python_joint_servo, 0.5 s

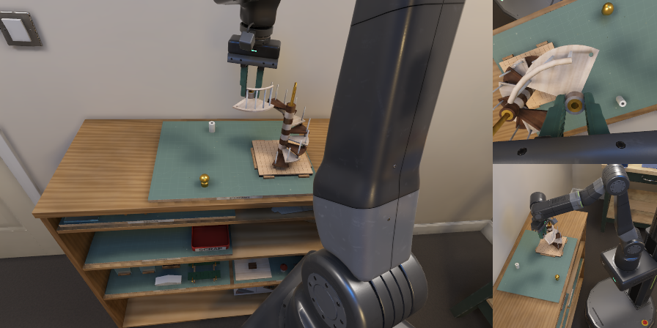R joints 20 25 81 0 74 34, 479 -221 1093, 0 1 -100, 81 58 0, 22. Torso joints 474. Base. Camera 75 242 1409, 48 -57 -67, -72 -69 7
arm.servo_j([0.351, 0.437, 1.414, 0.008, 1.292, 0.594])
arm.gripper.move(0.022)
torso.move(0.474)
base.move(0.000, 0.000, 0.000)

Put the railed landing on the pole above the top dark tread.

arm.servo_j([0.500, 0.326, 1.432, 0.002, 1.388, 1.168])
arm.gripper.move(0.000)
